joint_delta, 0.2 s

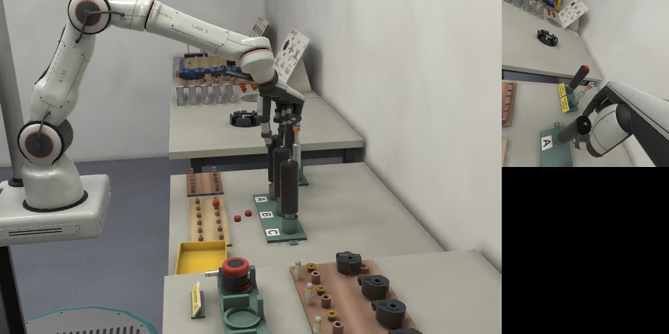R joints 5 20 92 -125 -60 122, 682 69 204, -1 0 -100, 65 76 -1, 27, tips 22 33 177, 22 100 178, 9 64 89, -15 60 79, -31 59 72. Torso joints 397. Base. Camera 425 -1483 701, 11 93 -35, 99 -13 -3

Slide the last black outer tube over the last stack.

R501498495498492508503t500498500i500501500m500500500r500500500l501500500
